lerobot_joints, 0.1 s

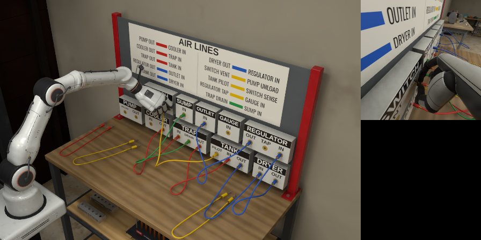R joints 0 31 76 -63 59 104, 837 -120 210, 50 4 -86, 7 -100 -1, 0, tips 22 52 153, 32 79 157, 9 65 88, -14 61 79, -31 59 72. Torso joints 439. Base. Camera -499 -1284 1251, 67 53 -53, 62 -78 0
{"j1.pos": 0.0, "j2.pos": 30.9, "j3.pos": 76.5, "j4.pos": -62.9, "j5.pos": 59.3, "j6.pos": 104.1, "grip.pos": 0, "thumb_x.pos": 22.1, "thumb_y.pos": 51.6, "thumb_z.pos": 153.3, "index_x.pos": 31.7, "index_y.pos": 79.1, "index_z.pos": 156.7, "middle_x.pos": 9.1, "middle_y.pos": 64.5, "middle_z.pos": 88.3, "ring_x.pos": -14.2, "ring_y.pos": 61.3, "ring_z.pos": 79.0, "little_x.pos": -31.0, "little_y.pos": 59.4, "little_z.pos": 71.9, "t1.pos": 438.5, "forward.pos": 0.0, "left.pos": 0.0, "turn_left.pos": 0.0}

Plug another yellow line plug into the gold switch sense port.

{"j1.pos": -0.1, "j2.pos": 32.9, "j3.pos": 73.2, "j4.pos": -62.4, "j5.pos": 60.3, "j6.pos": 102.3, "grip.pos": 0, "thumb_x.pos": 27.1, "thumb_y.pos": 69.6, "thumb_z.pos": 144.3, "index_x.pos": 29.7, "index_y.pos": 62.1, "index_z.pos": 145.7, "middle_x.pos": 9.1, "middle_y.pos": 63.8, "middle_z.pos": 88.4, "ring_x.pos": -14.4, "ring_y.pos": 61.7, "ring_z.pos": 78.5, "little_x.pos": -30.3, "little_y.pos": 59.2, "little_z.pos": 72.4, "t1.pos": 438.6, "forward.pos": 0.1, "left.pos": 0.0, "turn_left.pos": 0.0}
